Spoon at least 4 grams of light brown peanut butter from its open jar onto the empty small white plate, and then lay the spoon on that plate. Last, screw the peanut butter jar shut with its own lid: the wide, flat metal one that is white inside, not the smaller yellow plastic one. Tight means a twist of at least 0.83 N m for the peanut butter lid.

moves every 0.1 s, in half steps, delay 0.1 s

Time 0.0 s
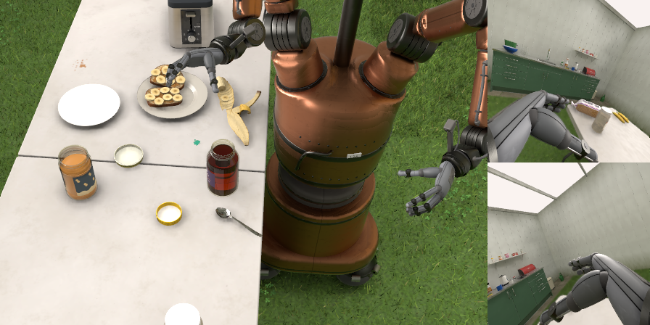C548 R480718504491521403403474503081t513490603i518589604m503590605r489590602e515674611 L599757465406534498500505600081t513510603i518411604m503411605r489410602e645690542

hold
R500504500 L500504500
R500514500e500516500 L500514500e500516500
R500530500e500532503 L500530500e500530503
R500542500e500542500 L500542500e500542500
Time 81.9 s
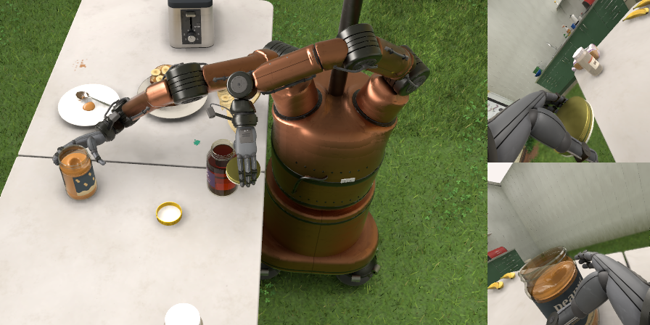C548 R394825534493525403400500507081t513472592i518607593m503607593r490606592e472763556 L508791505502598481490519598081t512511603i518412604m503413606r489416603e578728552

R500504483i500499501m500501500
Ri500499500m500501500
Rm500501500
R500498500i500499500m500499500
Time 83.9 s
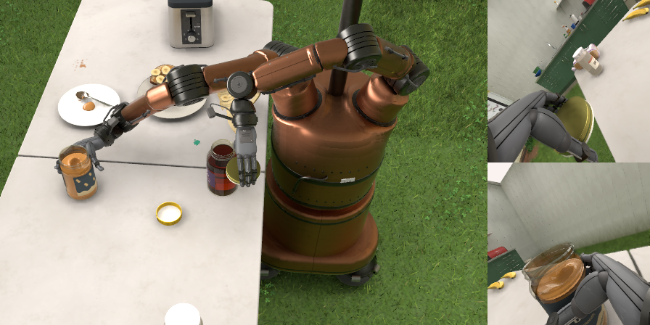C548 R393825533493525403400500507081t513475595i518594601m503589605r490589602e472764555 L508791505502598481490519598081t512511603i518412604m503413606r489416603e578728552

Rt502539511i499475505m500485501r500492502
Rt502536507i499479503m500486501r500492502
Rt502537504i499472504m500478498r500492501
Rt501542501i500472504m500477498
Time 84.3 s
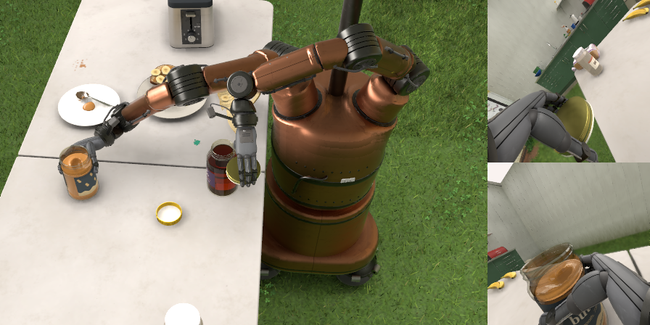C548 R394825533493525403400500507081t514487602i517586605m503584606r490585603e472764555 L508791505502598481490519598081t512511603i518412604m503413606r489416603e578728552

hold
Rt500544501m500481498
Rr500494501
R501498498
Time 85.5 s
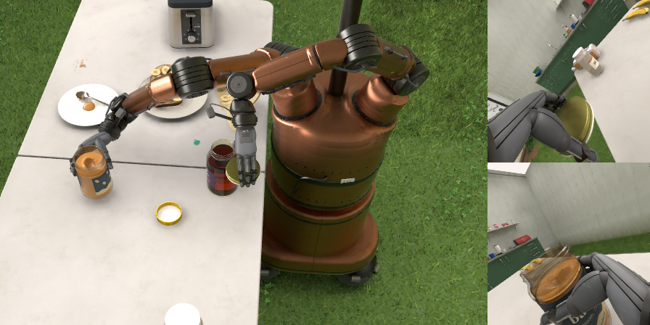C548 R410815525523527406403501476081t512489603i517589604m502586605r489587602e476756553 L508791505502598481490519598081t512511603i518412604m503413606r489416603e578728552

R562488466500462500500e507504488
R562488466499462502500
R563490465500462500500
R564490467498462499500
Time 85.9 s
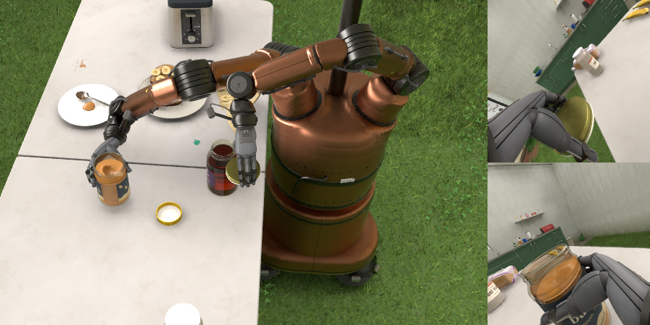C548 R424814517548527416413501450081t512489603i517589604m502586605r489587602e478756551 L508792505502598481490519598081t512511603i518412604m503413606r489416603e578728552

R565490469498462499500
R565492469500462500500t502538500i499469503
R569494471500462500500e506490499
R571494475500462500500e499480512
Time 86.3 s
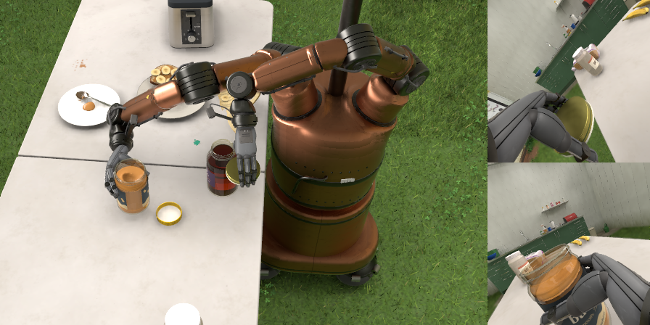C548 R439814511570526433431501428081t512489603i517589604m502587605r489587602e479755549 L508792505502598481490519598081t512511603i518412604m503413606r489416603e578728552

R570492479500462500500e498478513
R570494479500464500500t500537500i500468503m502474498e498478513
R571498481500464500500e501486506
R575498483500462500500e506490499
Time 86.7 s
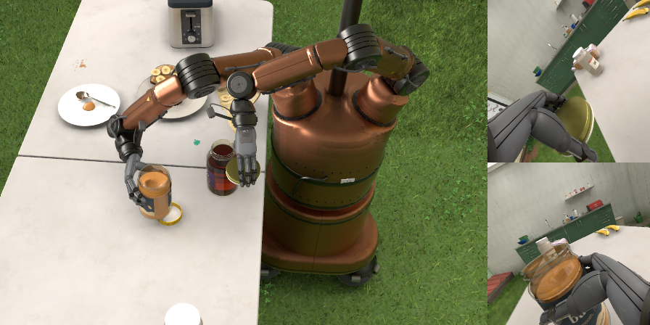C548 R454813507585525455453501412081t513490603i517589604m502587605r489587602e479751551 L508791505502598481490519598081t512511603i518412604m503413606r489416603e578728552

R576498484500462500500e508490496
R575498483499464502500t499536500r502488502e513492489
R573500484499466502500e512492491
R571502488500468500500e506492499
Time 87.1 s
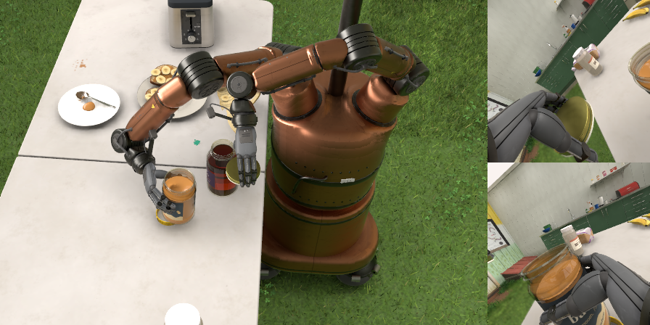C548 R473814504595526482482500402081t512490603i517589604m502587605r489587602e482750549 L508792505502598481490519598081t512511603i518412604m503413606r489416603e578728552

R570502492500470500500e504490501
R570506497500472500500t499535500e504494498
R571508498500472500500e505494496
R570510502500474500500e504496498
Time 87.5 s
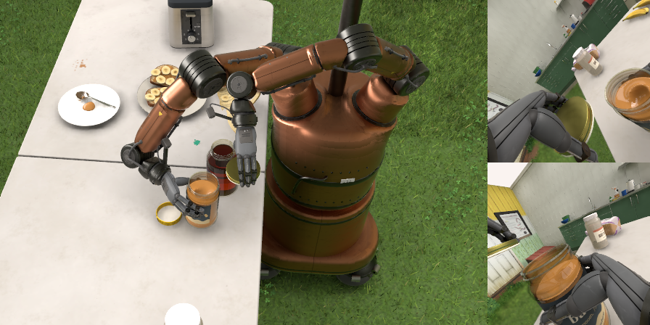C548 R488817504597525503503500400081t512490603i517589604m502587605r489587602e483748549 L508791505502598481490519598081t512511603i518412604m503413606r489416603e578728552

R568510505500476500500e504496498
R565510506500478500500e503496500
R565510503500478500500e499498502
R562510503500480500500e495502504
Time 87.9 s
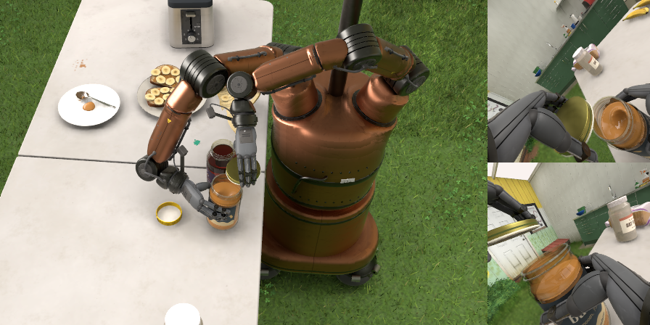C548 R501820505595525517518500402081t512490603i517589604m502587605r489587602e483748549 L508791505502598481490519598081t512511603i518412604m503413606r489416603e578728552

R549512504500486500500e498504499
R535512503e504502495
R519506501
hold
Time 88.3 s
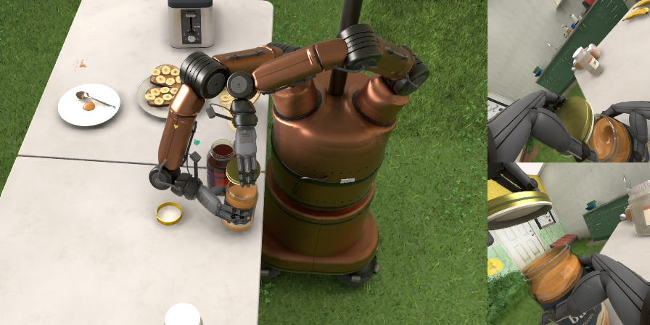C548 R509823506594525523524500403081t512490603i517589604m502587605r489587602e483749548 L508792505502598481490519598081t512511603i518412604m503413606r489416603e578728552

hold
hold
R500496500501500498500t499534501m502473499r501487502
R500496500502498494500
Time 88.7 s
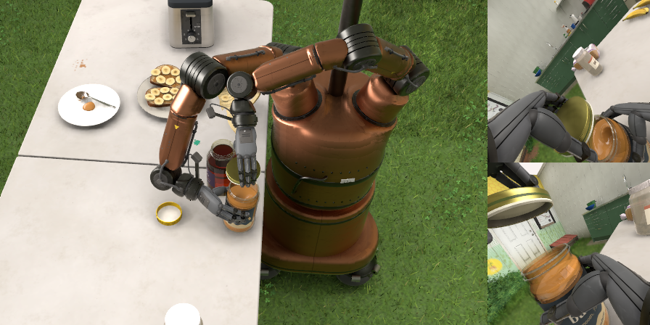C548 R509823506594525523524500403081t512490603i517589604m502587605r489587602e483749548 L508792505502598481490519598081t512511603i518412604m503413606r489416603e578728552

R499498502503500492500
R499500502503500492500
R499502502502500494500
R500502500501500496500e490512503
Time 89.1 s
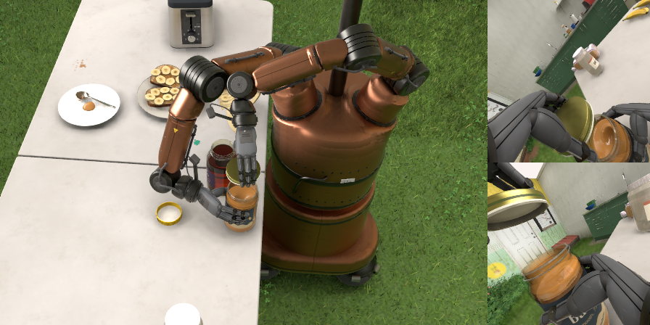C548 R508823506595519524525501403081t512489603i517588604m502587606r489587602e482752547 L508792505502598481490519598081t512511603i518412604m503413606r489416603e578728552

R500504500e490508507
R502504501e488508509
R502504501e491504508
R500504500
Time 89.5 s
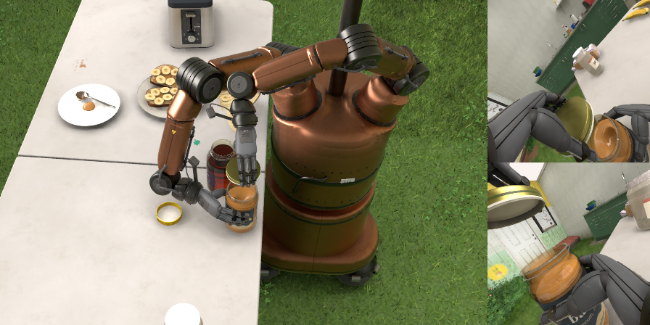C548 R508824506595518524524500403081t513489603i518588604m503586606r489587602e480754549 L508791505502598481490519598081t512511603i518412604m503413606r489416603e578728552

R500508500
R500496500
hold
hold
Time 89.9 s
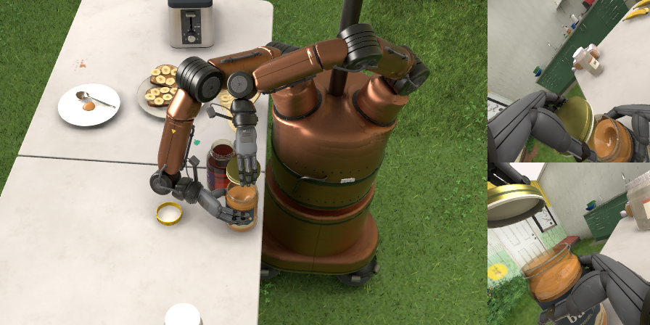C548 R508824506595518524524501403081t514489603i517588604m503586606r489587602e480753549 L508792505502598481490519598081t512511603i518412604m503413606r489416603e578728552

hold
hold
hold
L500526500498496503500
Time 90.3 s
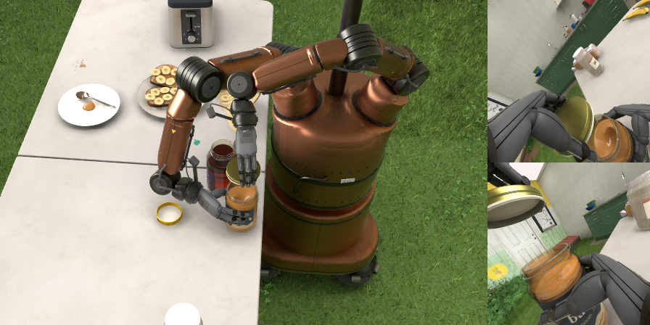C548 R508824506595518524524501403081t514489603i517588604m503586606r489587602e480753549 L508791505502598481490519598081t512511603i518412604m503413606r489416603e578728552

L499552502494494505500
Rt496535501i499469504r502488502 L497564500492494507500
L497558500494494508500
L499546502496496505500
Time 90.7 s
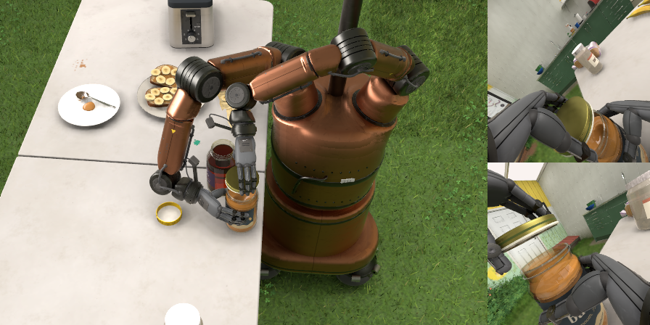C548 R508824506595518524524501403081t513489603i517589604m503586606r489587603e480753549 L508804505498597477484522596081t512511603i518412604m503413606r489416603e574732551

L500530500
L500514500
L502504501
hold
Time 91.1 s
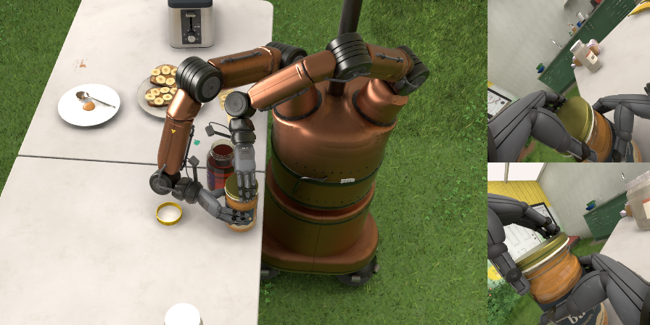C548 R508824506595518524524501403081t512489603i517589604m503586606r490587603e480753549 L508808505498597476483523596081t512511603i518412604m503413606r489416603e573734551

hold
L500498500
L500502500
L502506501
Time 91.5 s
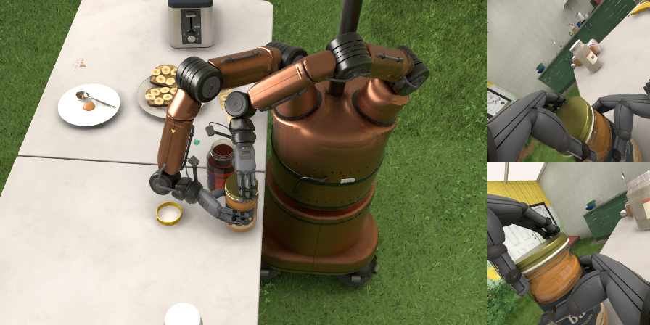C548 R508824506595518524524501403081t512489603i517589604m503586606r490587603e480753549 L508808505498597476483523596081t512511603i518412604m503413606r489416603e573734551

L502508501
L500508500
L500508500
L500508500
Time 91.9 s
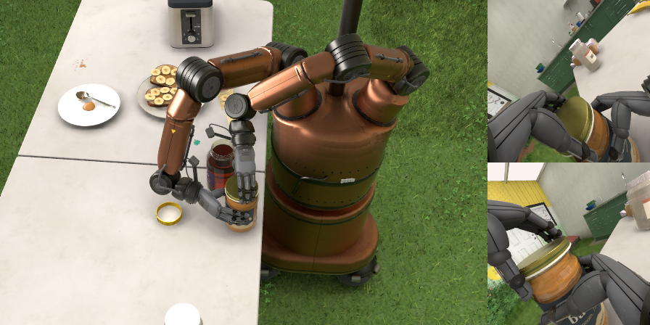C548 R508824506595518524524501403081t512489603i517589604m503586606r490587603e480753549 L508810505498597476483523596081t512511603i518412604m503413606r489416603e572735550

L502508501
L502508501
L502510501
R500496500 L500500500
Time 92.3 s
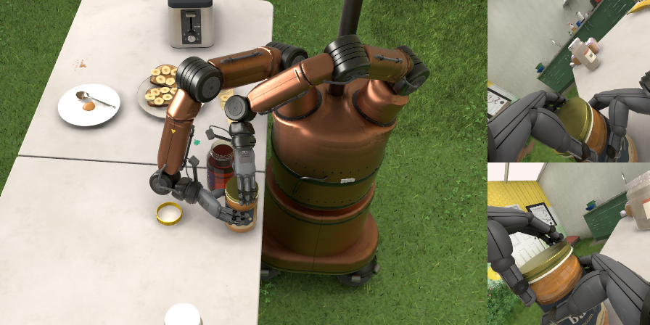C548 R508824506595518524524501403081t511489603i517589604m503586606r490587603e480753549 L508811505498597476483523596081t512511603i518412604m503413606r489416603e572736550

hold
Rt501536501i499469503m501475498r501488502
hold
Lt498489503r501502500
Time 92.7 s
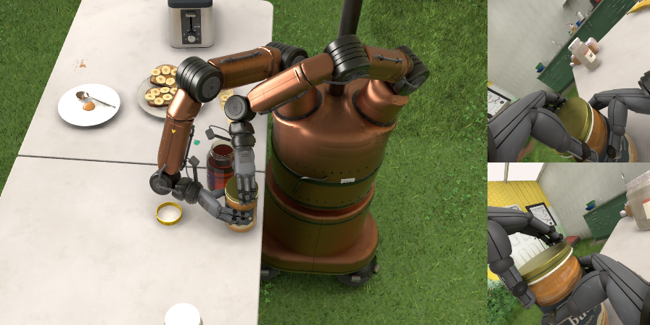C548 R508824505595518524524501403081t511488602i517586605m503585606r490586603e480753549 L507811506498597477483523596081t513511603i518412604m503414606r489416603e572736550

L501500498
Lt498488503m501507500
L503500500500514500500t498477504i499514503m501511500r501504501
L503500500500532500500t498467503i499520503m501514500r501505501
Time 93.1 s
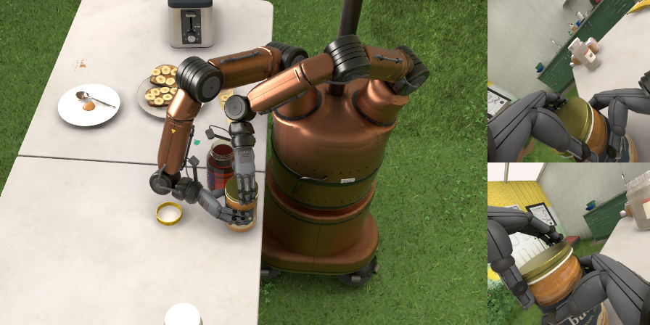C548 R508824506595518524524501403081t511488602i517586605m503585606r489586603e480753549 L507811506497597477487523597081t513512603i518413604m503414606r490417602e573735550

L503502500500552500500t498467503i499520503
Rt502536501i500472503r500490502 L503502500498568499500i500520503m501514500
L503502500498576499500t496468502i500520503m501514500r501505501
L503504500501578498500
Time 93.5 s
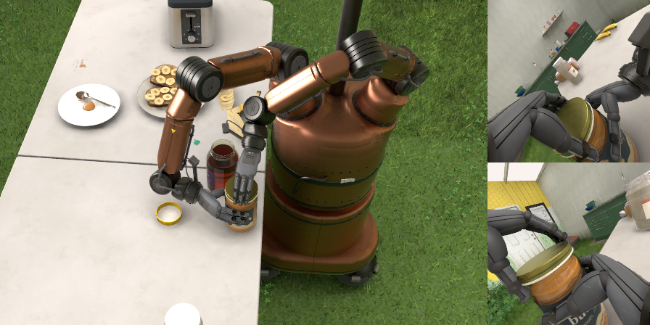C548 R508824505596518523524501403081t511489603i517588604m503585606r489586603e480753549 L507811506487597480529523593081t515510603i517413604m503414606r489417603e584728546

L503504500501578498500t494469502
L504504501500578500500
L502506501498578499500t491469502i500521503
L502506501498578499500
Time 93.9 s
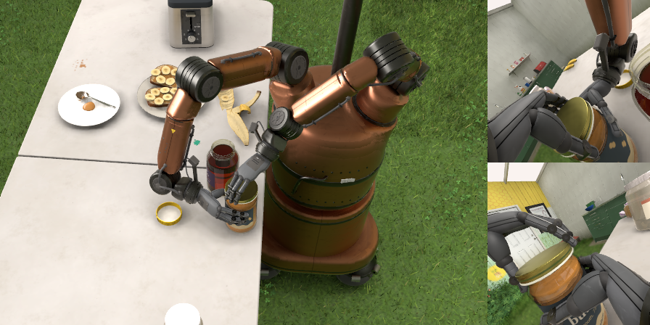C548 R508824505596518523523500403081t511489602i517587604m503585606r489586603e480753549 L508811506479597490574523564081t516510603i517413604m503414606r489417603e597726539

L503506500500576500500
L503506500500572500500t491470502m502515500r501504500
L501506498498568499500
L500506500498564499500e493530480
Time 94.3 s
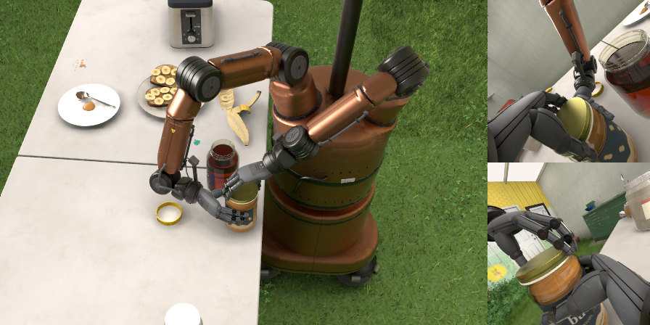C548 R508824506596518523524500403081t512489603i517588604m503586606r489587603e480753549 L508811506477597502596523514081t512510603i518413604m504414606r489417603e603731532

L500506500501558498500r502505501
L500506500500552500500
L500506500500548500500
L500506500500546500500
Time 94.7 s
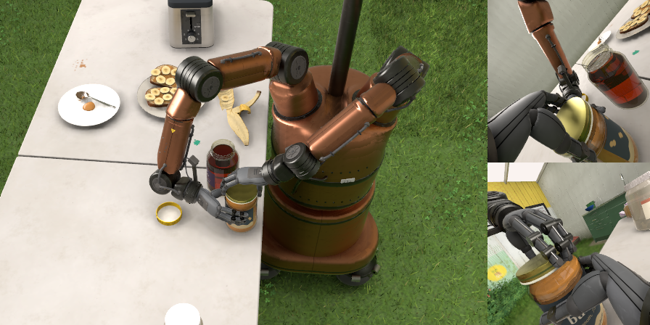C548 R508824506596518523524500403081t512489603i517588604m503586606r489587603e480753549 L509811506479597511595523479081t511510603i518413604m504414606r490417603e600737529

L500506500498546499500
L499506502498546499500
L499506502501544498500
L499506502501542498500
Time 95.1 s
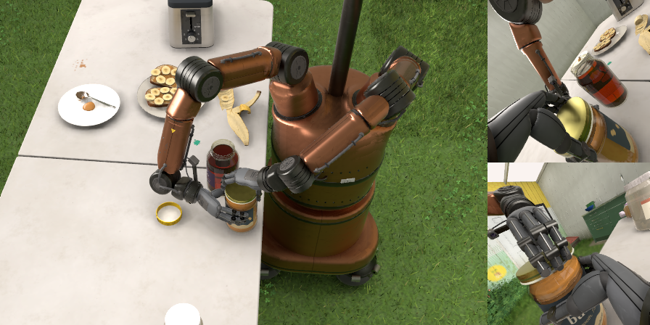C548 R508824506596518523523500403081t513489603i517588604m503586606r489587603e480753549 L509811506483597517584523452081t513510603i518413604m503414606r490417603e594746526

L498508503498542499500
L498508503498544499500
L498508503498538499500
L499508504498528499500t489469502i501522503
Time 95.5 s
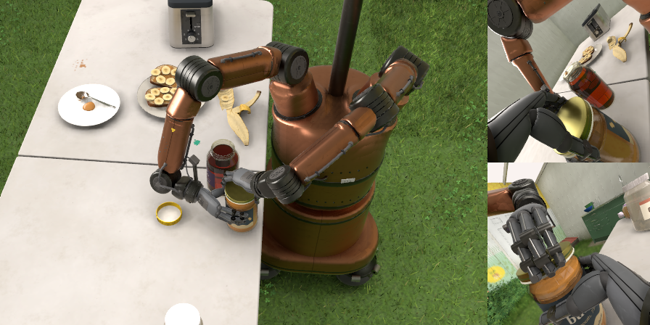C548 R508824505596518521522500402081t513489603i516588604m503586606r489587603e480753550 L509811506487597519571523433081t519510603i516413604m502415606r489418603e586756526

L501508506498522499500
L498508506500520497500
L498506506500520497500t485469501i502522503r502503500
L500508507498520499500
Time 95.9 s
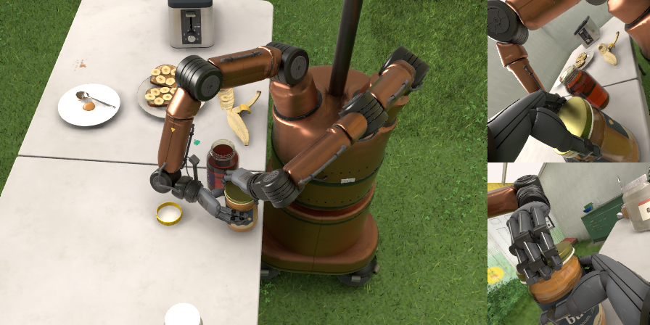C548 R508824505596518521521500402081t514489603i516588604m503586606r489586603e480753550 L509811506489597521566523428081t520509603i518414605m502415606r489418603e582762527

L501508506500518500500
Lt483468501i500520503m504514501r503505500
hold
Rt497536501m501474498r501490502 L501508508
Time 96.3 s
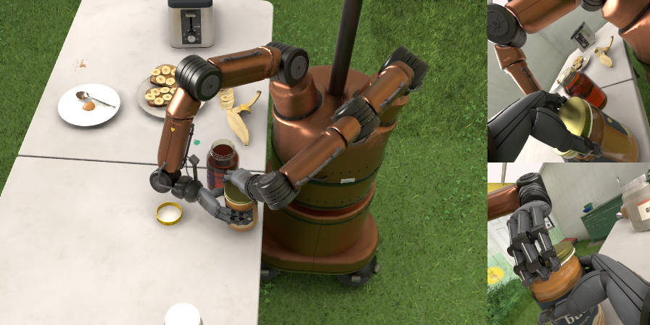C548 R508824505596518520521500402081t515489603i516588604m503586606r489586603e480753550 L509811505490597521563523426081t521508603i519414605m502415606r489417603e579766527

Lt481468501m504514500r504506501
hold
Lt481466500i500521503m504515500
R504498501500486500500t496536500m501476498r501492501 Lt482458499i499525503m504517500
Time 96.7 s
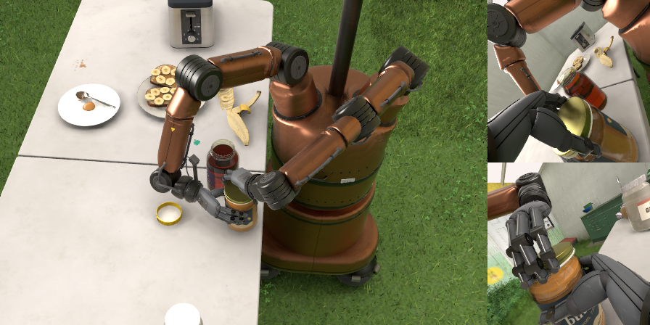C548 R508824505596518520521500402081t514489603i516587604m503585606r489585604e480753550 L509811506490597522563523426081t521509603i519414605m503415606r490416603e579765527

R506498499500478500500 Lt482457498
R506498499502474501500 Lt482457498i499525502r503507501
R506498499502474501500 Lt482457498
R507498500500478500500 Li500526502
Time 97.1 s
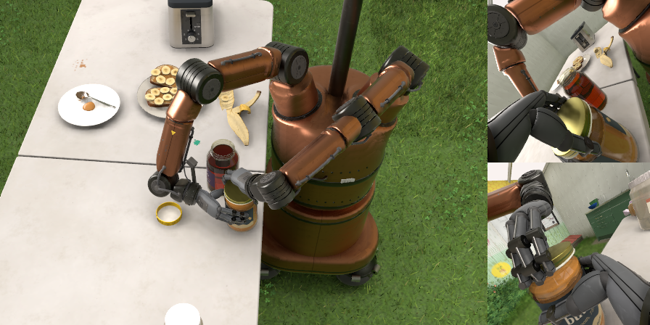C548 R508824505593518531531501405081t514489603i515588604m502586606r489586603e480755548 L509811506490597522563523426080t522507604i518414605m503415606r490416603e580765527

R508498499500480500500
R508498499500482500500t495536500i502470503m502474498r502490502
hold
Lt479456497i500525502m505517499
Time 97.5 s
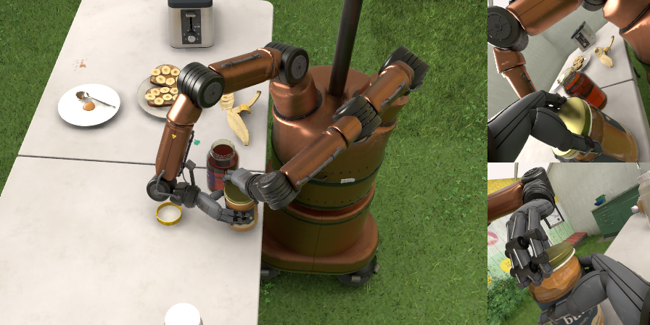C548 R508824505592518534535500406081t514489603i516588604m503586606r489586604e481756547 L509811505490597521564523426080t523507604i519415605m503415606r491417603e580765527

hold
Lt485459499i500522502m503516499r502506501
Lt494483503i500510502m502507501r501503500
L500508507499510502500t500501500i500500501m500500501r500499500
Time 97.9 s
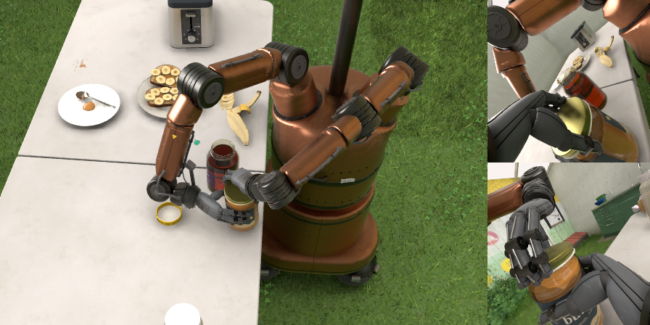C548 R508824505592517535535501406081t514489603i516587604m503586606r490586604e481756547 L509811505490597521563522426081t525507603i519414605m503415606r491417603e580765527

L500508507t498503500i500498500m500497500r500497500
Rt494536500i502471503r500491501 Lt496504499i500497499m500495498r500495500
Lt493508497i500490494m500490494r500488495
Lt487514491i500485489m500484490r500487493
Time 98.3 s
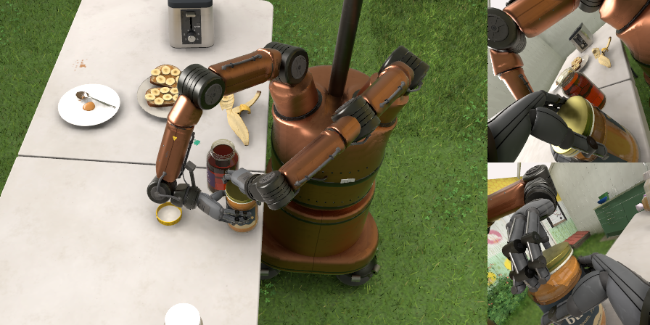C548 R508824506591517537538500407081t510489603i518587604m503586606r490587603e481757546 L509811506490597521561523424081t526515601i518409603m503409604r491411602e579765528

Lt484514490i499488490m501488493r499489494
Lt488510491i499492493r499491495
Rt500535501r499488502 Lt490504494i500498499
Lt493500497i500500501r500497498
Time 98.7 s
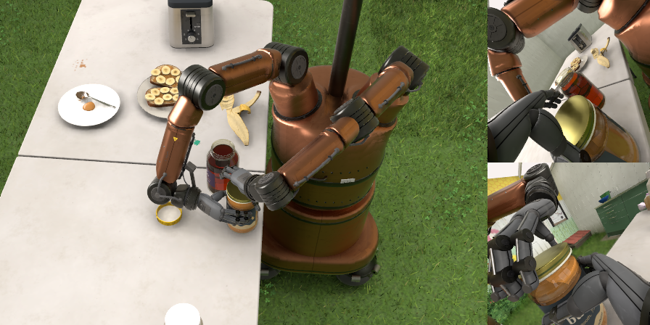C548 R509824505591518538539501408081t509489603i518587604m503587606r490588603e482757546 L509812506491597521560522423081t511530590i518396594m504398598r490398595e579766528

Lt495498499i500502502
Lt498498500
Rt502535501i500471503 Lt500499501
Lt502500500
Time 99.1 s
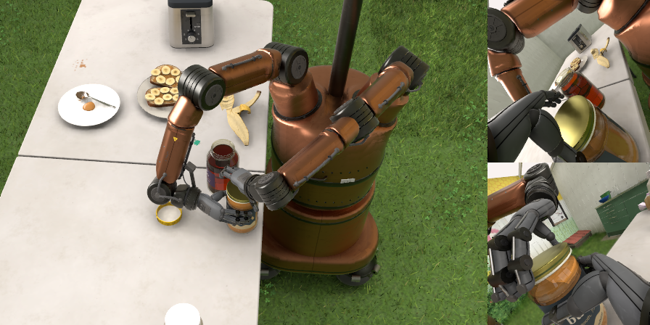C548 R508824505591518538539501408081t510489603i518587604m503586606r490587603e482757546 L509812506491597521560522423081t506529589i518397596m504398598r490397594e579766528

hold
Lt503501500
Lt503501500
Rt503535501i499471503 Lt503501500
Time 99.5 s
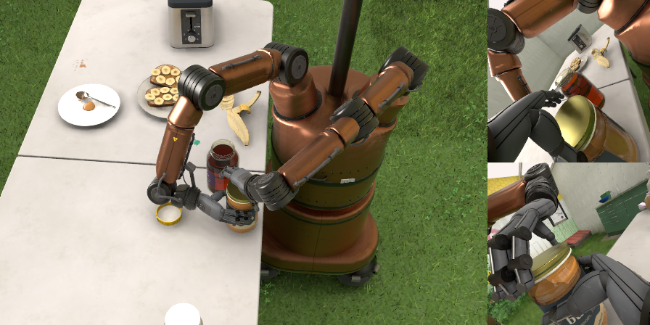C548 R508824505591518538539500408081t510489603i518587604m503586606r489587603e482757546 L509812506491597521560522423081t509530589i518397596m504398598r490397594e579766528

Lt503501500
hold
hold
hold
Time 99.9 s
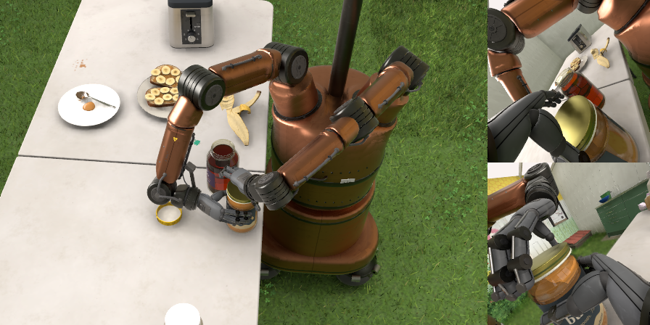C548 R508824506591518539539500408081t512489603i517588604m503586606r489587603e482757546 L509812506491597521560522423081t512531589i518397596m504398598r490397594e579766528

hold
hold
hold
hold
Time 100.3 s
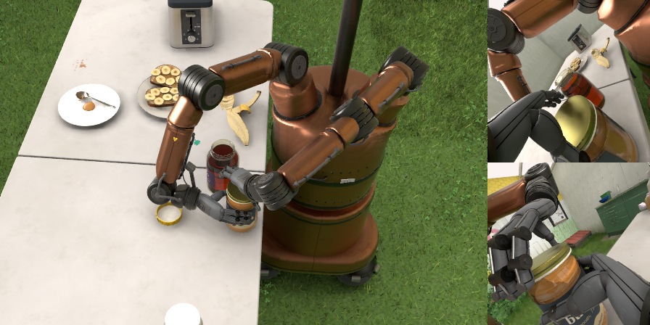C548 R508824506591518539539500408081t512489603i517588604m503586606r489587603e482757546 L509812506491597521560522423081t512531589i518397596m504398598r490397594e579766528

hold
hold
hold
hold
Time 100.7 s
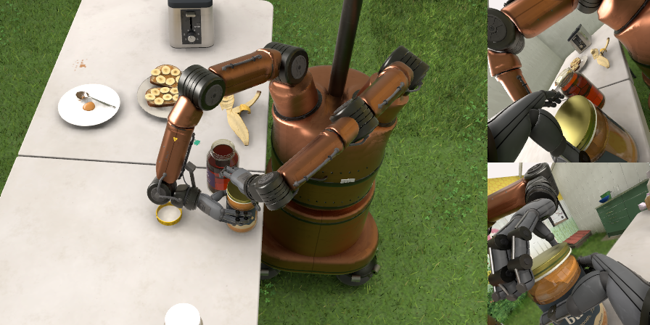C548 R508824506591518539539500408081t512489603i517588604m503586606r489587603e482757546 L509812506491597521560522423081t512531589i518397596m504398598r490397594e579766528

hold
Lt500499500
hold
hold
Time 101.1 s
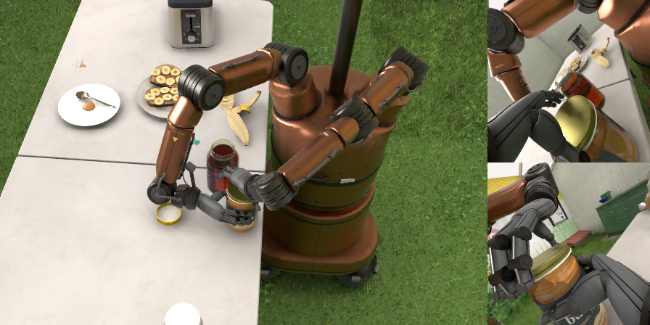C548 R508824506591518539539500408081t512489603i517588604m503586606r489587603e482757546 L509812506491597521560522423081t512531588i518397596m504398598r490397594e579766528

hold
Lt499500500
hold
hold
